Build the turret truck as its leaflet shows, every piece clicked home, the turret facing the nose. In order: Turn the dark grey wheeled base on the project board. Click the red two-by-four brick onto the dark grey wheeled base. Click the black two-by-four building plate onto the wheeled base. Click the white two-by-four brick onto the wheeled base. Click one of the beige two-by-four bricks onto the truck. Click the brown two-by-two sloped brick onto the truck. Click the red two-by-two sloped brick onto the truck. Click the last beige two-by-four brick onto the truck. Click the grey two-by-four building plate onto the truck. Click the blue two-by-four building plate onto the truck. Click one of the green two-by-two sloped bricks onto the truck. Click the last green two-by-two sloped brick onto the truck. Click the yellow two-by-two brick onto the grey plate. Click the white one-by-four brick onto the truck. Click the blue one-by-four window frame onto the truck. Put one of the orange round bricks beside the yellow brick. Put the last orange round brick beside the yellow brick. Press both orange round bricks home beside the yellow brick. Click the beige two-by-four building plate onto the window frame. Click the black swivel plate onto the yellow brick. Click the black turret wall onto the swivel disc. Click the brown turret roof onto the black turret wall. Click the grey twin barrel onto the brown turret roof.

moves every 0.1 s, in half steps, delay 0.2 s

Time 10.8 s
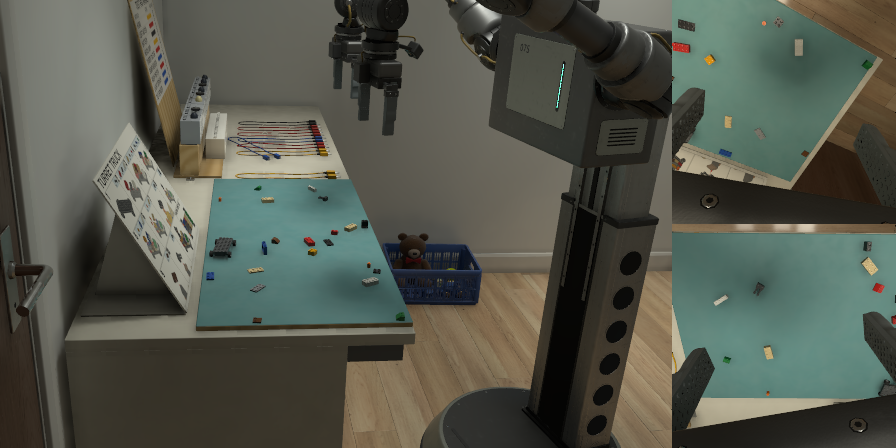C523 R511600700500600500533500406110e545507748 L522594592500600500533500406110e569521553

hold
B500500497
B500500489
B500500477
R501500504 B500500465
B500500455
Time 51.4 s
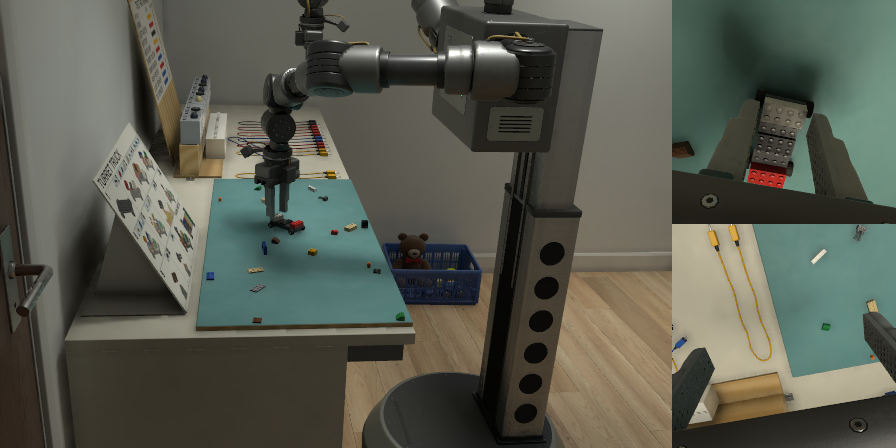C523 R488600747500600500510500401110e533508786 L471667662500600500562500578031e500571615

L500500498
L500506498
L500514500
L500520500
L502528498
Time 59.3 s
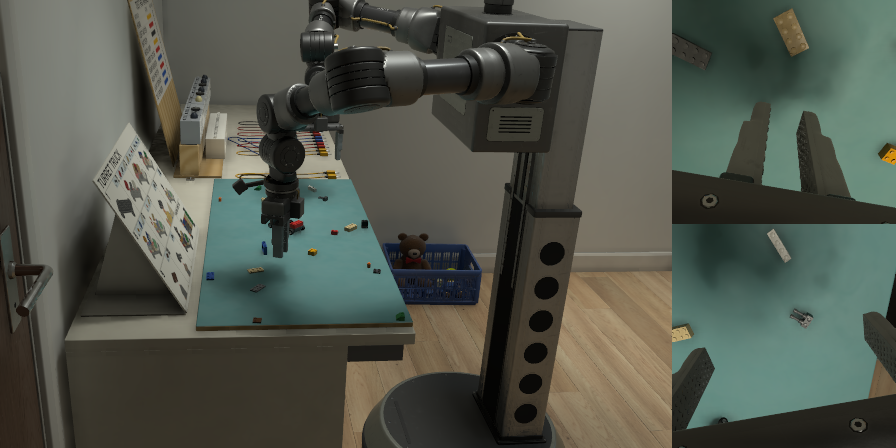C523 R494649717501600499595500531110e497554773 L477663594500600500526500597022e511565552

hold
hold
R491500494
R480500489500500500460
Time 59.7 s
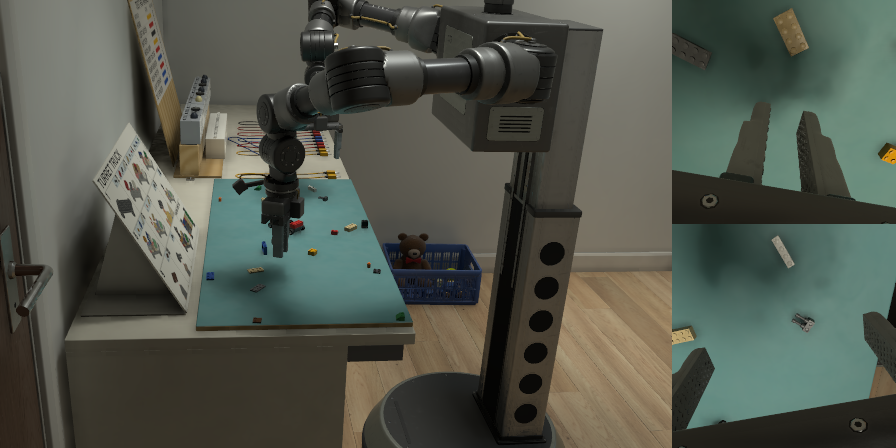C523 R493648718500600500595500532110e497553772 L477663594500600500526500597022e511565552

R459504481500500500460
R440512473500500500460
R426528465500500500460
R416546461500500500460
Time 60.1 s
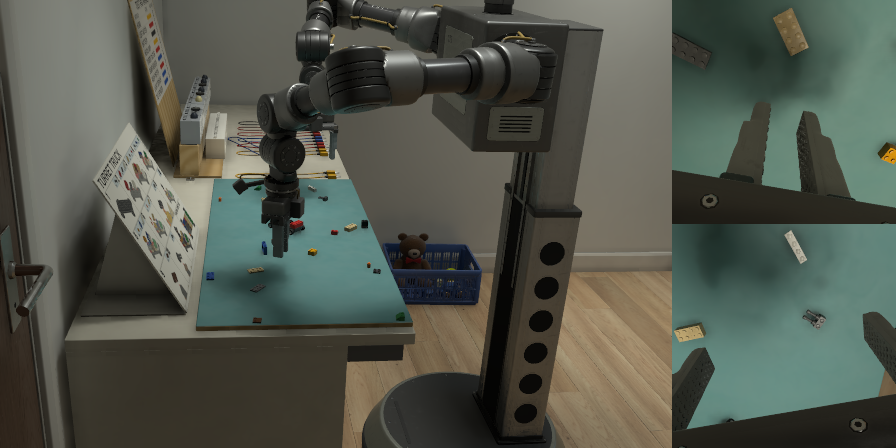C523 R489649716500600500595500532103e496554770 L477663594500600500526500597022e511565552

R418558464500500502463
R427562468e478538442
R444554475
R459540481
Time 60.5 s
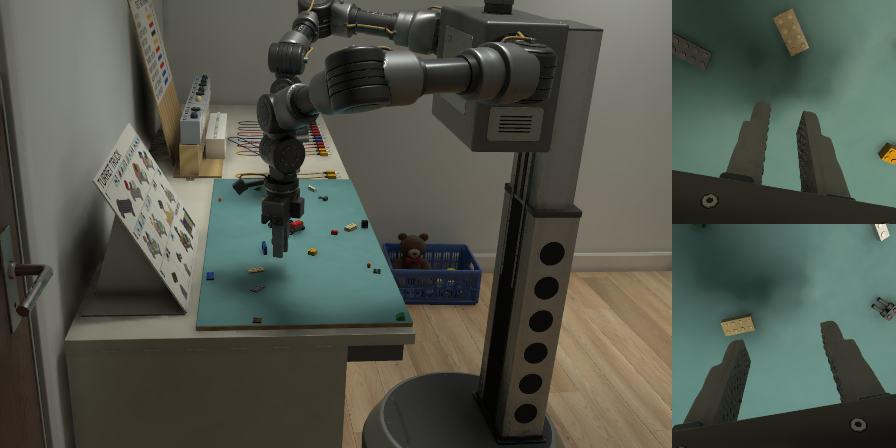C523 R474656709501600500595499532053e490560759 L477663594500600500526500597022e511565552

R476528487
R487518493
R494508499
hold
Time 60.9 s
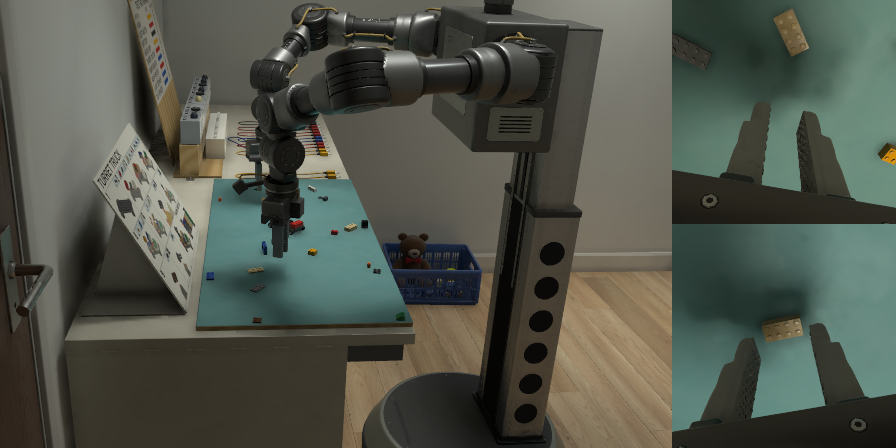C523 R463667704500600500595500532038e487566750 L477663594500600500526500597022e511565552

hold
hold
R502512500
R503524503
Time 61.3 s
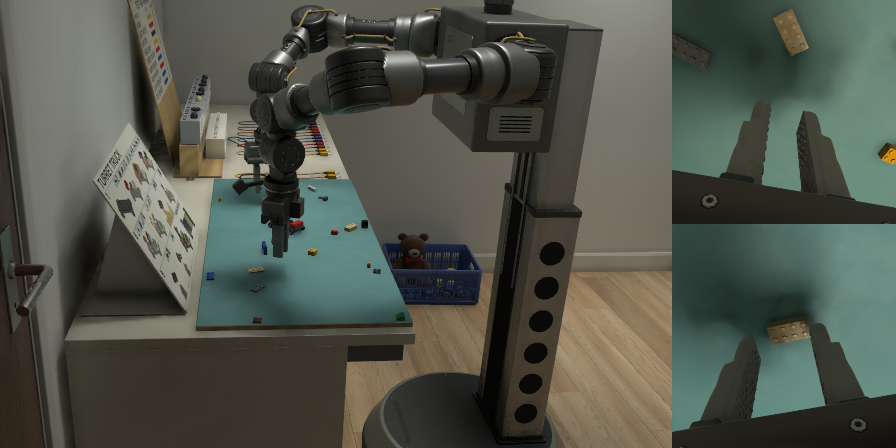C523 R462668704500600500595500532038e487567750 L477663594500600500526500597022e511565552

R505528505
R503526503500502500500
R502522500
R500514500
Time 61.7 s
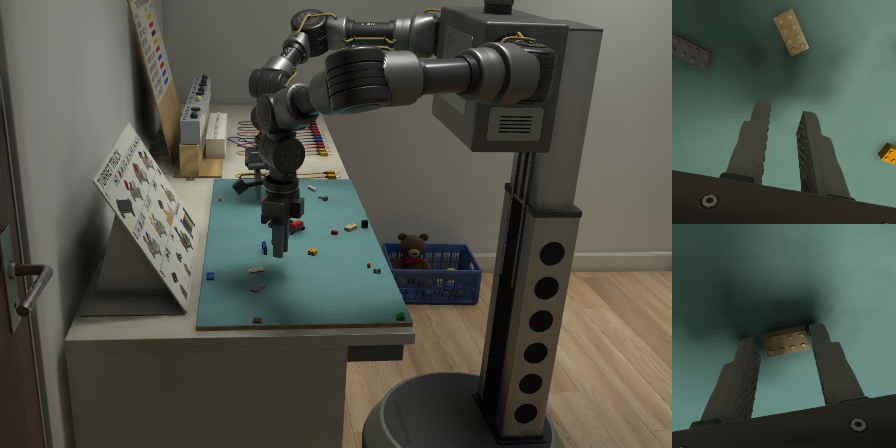C523 R463672705500600500595500531038e487570750 L477663594500600500526500597022e511565552

R500506500
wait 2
R500496500
R500490500500500500462
hold
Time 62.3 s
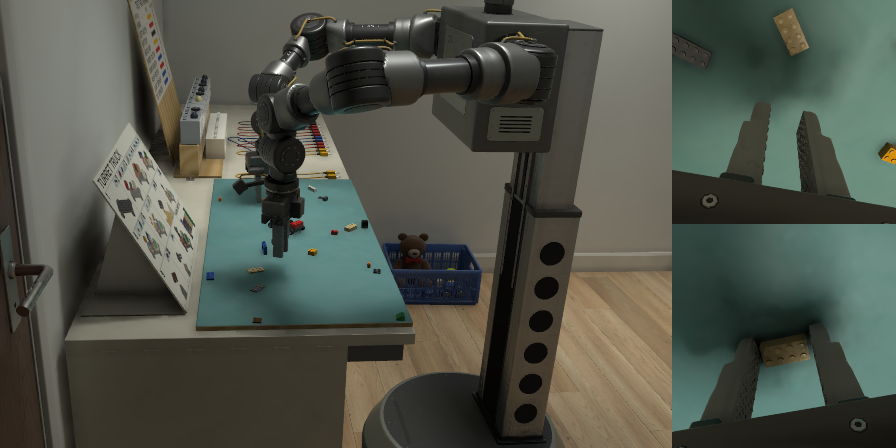C523 R463675705500600500595500531038e487572749 L477663594500600500526500597022e511565552

hold
hold
R500498500
hold
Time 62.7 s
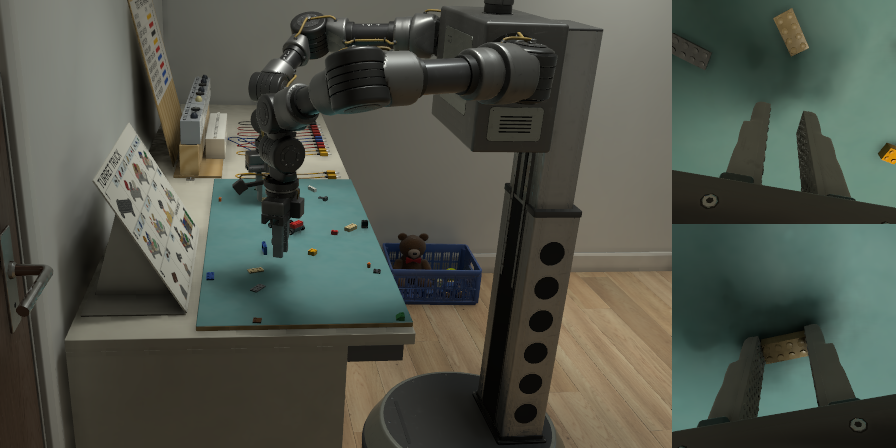C523 R463673705500600500595500531031e487571750 L477663594500600500526500597022e511565552

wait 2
R503486495500498500500
R508470483500494500500
R514452462500488500500
R524446438500482500500
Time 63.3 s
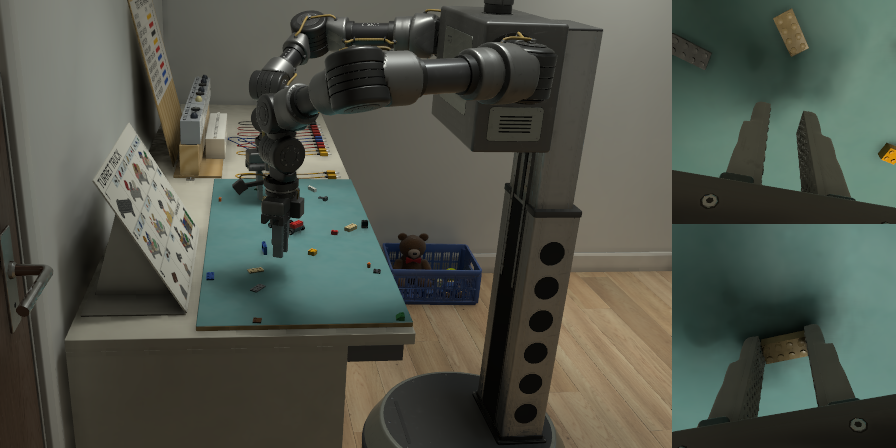C523 R463671704500600500595500532031e487571750 L477663594500600500526500597022e511565552

R533456413500474500500e489466436
R538476400500466498500
R540492394500460498500
R540498394500460500500
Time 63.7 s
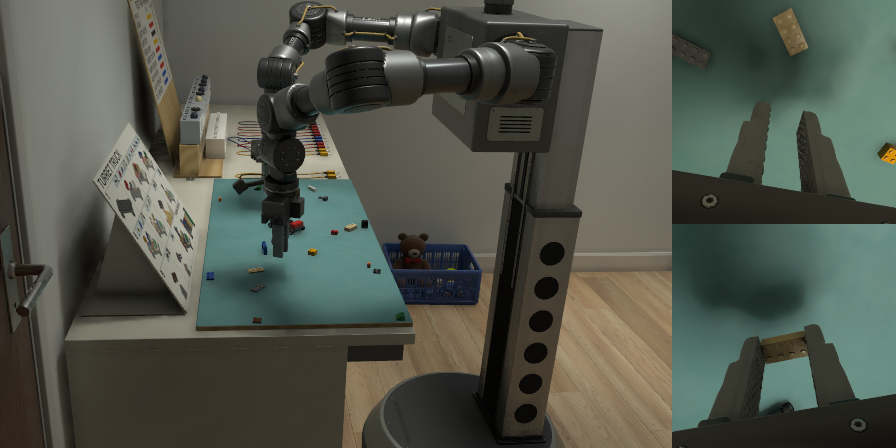C523 R469662689500600500589500546031e486564742 L477663594500600500526500597022e511565552

R538500400500464500500
R536502410500468500500
R531512425498474500500e508502428
R523520444498482502500
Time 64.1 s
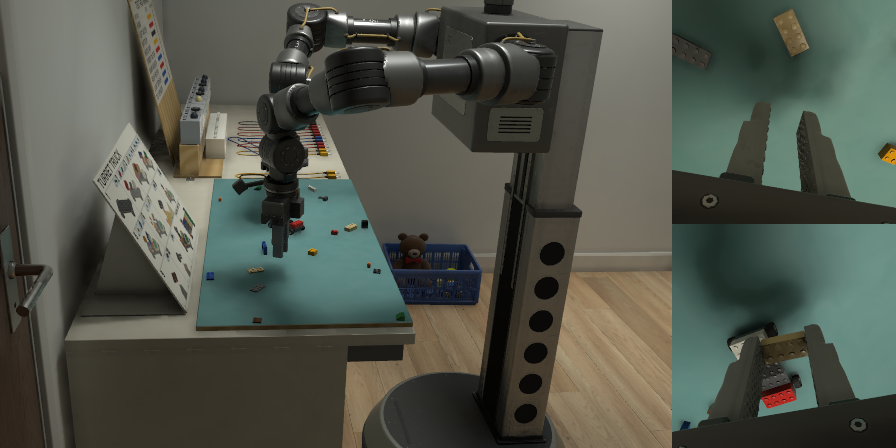C523 R476661667500600500572499569031e485563722 L477663594500600500526500597022e511565552

R512522464500490502500
R506518483500494500500
R501510494
hold
